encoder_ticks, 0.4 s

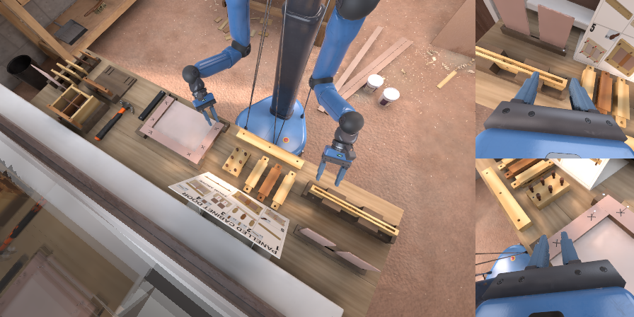R joints 12 -8 119 44 -91 116, 452 -134 863, 37 63 -68, 87 -49 3, 26. L joints 37 -8 129 19 -75 158, 471 420 927, 75 16 -64, 21 -98 0, 60. Torso joints 637. Base. Camera 797 289 1739, -26 -24 -93, -52 85 -7
2179,1953,3406,2543,1011,3367,26,2467,1962,3517,2267,1196,3850,60,637,0,0,2048

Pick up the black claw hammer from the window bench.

2243,1945,3444,2566,948,3346,40,2467,1962,3516,2267,1196,3850,60,637,0,0,2048
